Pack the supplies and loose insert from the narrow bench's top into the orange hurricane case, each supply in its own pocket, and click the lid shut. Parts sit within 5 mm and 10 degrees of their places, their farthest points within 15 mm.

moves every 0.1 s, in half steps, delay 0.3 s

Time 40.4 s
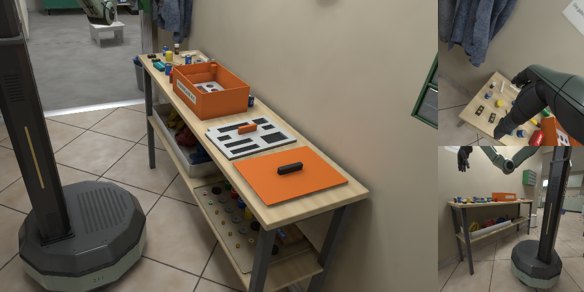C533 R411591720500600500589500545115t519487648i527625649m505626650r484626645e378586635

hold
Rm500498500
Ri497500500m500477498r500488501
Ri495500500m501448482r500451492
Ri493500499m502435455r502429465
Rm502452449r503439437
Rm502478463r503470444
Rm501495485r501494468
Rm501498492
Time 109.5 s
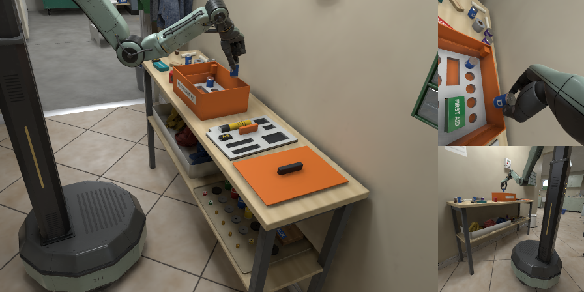C533 R522618591530595491529500596014t520533648i521579650m508554576r487551567e424601563

R481510500498464501500
R479526501499466503500
R481544500501470502500
R490572499500482500500
R497590499
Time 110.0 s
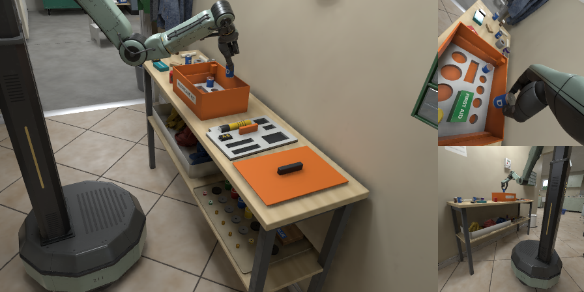C533 R517620592531595502493500600014t520533648i521579650m508554576r487551567e427599561

R498584501
R497564499
R499532498
R499508498
hold
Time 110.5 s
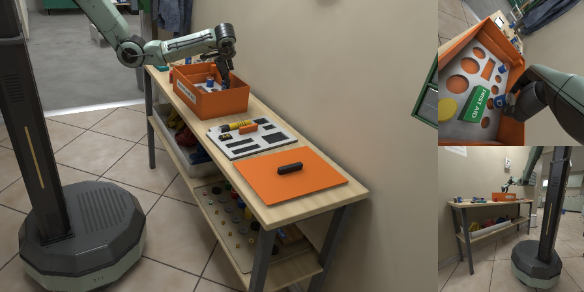C533 R514639592530595506479500598014t520533648i521579650m508554576r487551567e424601560

hold
hold
R501502502499500503500
R507506503500500507500
R509506503499500510500
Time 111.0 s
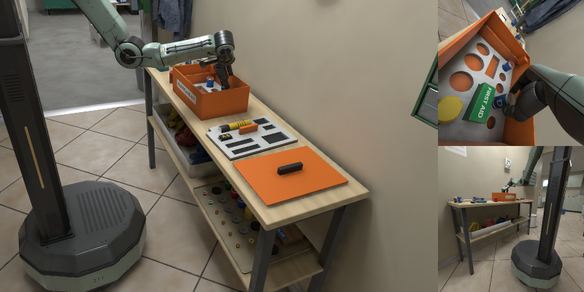C533 R514644592531595506479500598014t520533648i521579650m508554576r487551567e423602560

R506506501
R500508500
R498508501
R500506500
R500508500
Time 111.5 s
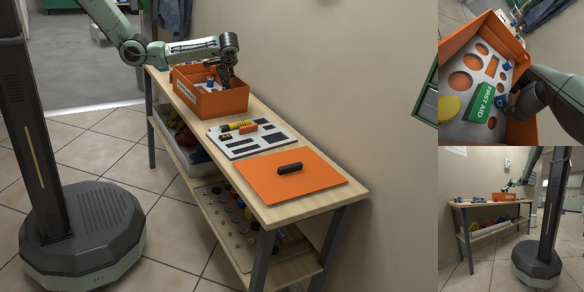C533 R515646592525597506479500598014t520533648i521579650m508554576r487551567e427599560

R500510500
R500510500
R500508500
R498506501
R498506501
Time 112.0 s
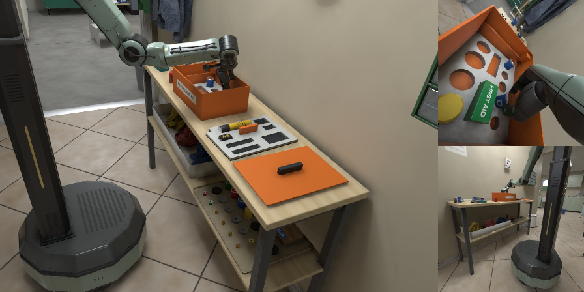C533 R515649592525597506479500598014t520533648i521579650m508554576r487551567e427599560

R500506500
hold
hold
Rt502516496i502484495
Rt501507499i501493499
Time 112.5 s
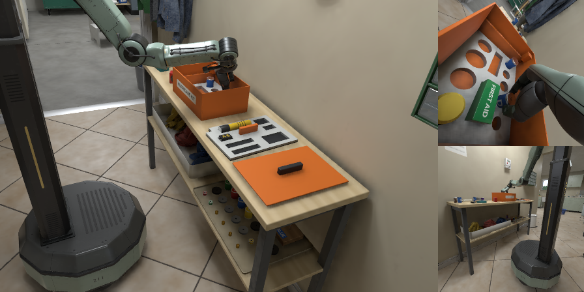C533 R515650592526596506479500598014t520533648i521579650m508554576r487551567e426600561

Rt500499500i500501500
hold
R500502500t500499500i500501500
hold
Rt500498500i500502500
Rt500496500i500504500
hold
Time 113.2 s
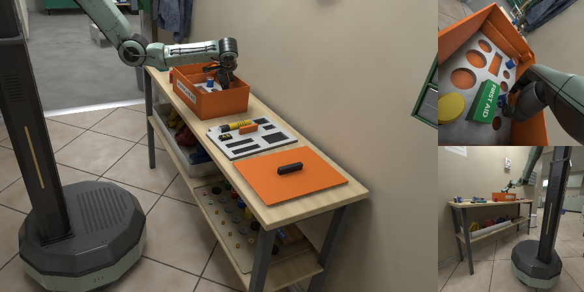C533 R515650592526597506479500598017t520531648i520581650m508554576r487551567e426600560

Rm500499504r500499504
R500498500i499501500m500500507r500499506
R497470507m500500507r500499506
R493436514501502502500m500500507r500499507
R484422534499508503500t500497500i500503500m500499506r500499506
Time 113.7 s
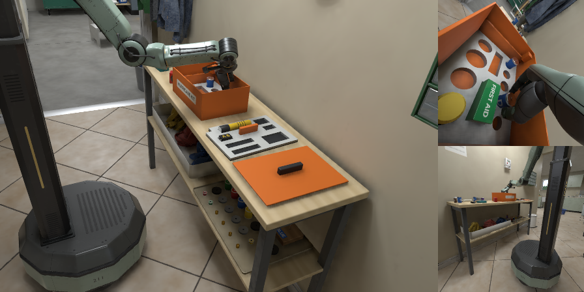C533 R515650592525597506479500598022t520527648i520585650m508553578r487551569e426600560

R477426556499514506500r500499505
R470442574498520508500m500500503r500499503
R464458585499524510500m500500502
R463470590500528512500t500499500
R462480592500532512500
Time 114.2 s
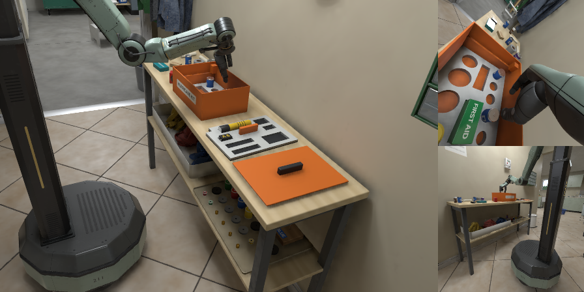C533 R511633602523597504487500599026t520525648i520588650m508552588r487549578e425600564

R461488590500532512500
R463494586502532511500
R463498583505534511500
R465500582505534511500
R467504581505532511500
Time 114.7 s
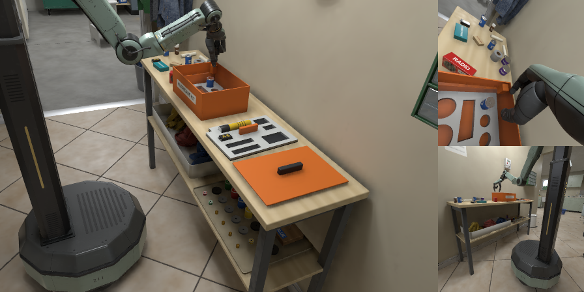C533 R501627626513599498516500599027t520524648i520589650m508552589r487548579e419603574

R467506578505532511500
R466506577507534510500
R466506579507534510500
R466506579508532509500
R464506581508532509500
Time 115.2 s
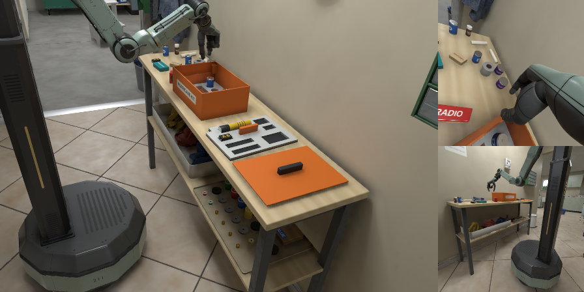C533 R491628649501600499547500588027t520524648i520589650m508552589r487548579e412605583

R463510583508534509500
R463512586510534508500
R459516588509532506500
R459518588509530506500
R460524585509528506500
